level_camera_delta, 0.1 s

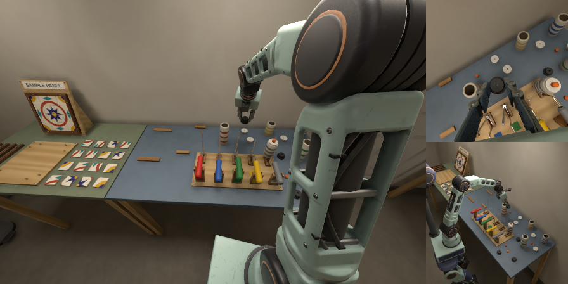R 165 425 595, 15 89 42, 94 0 -34, 35. Base. Camera 676, 0 72 70, 100 0 0

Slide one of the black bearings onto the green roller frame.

R484488474499483500489 B500500500
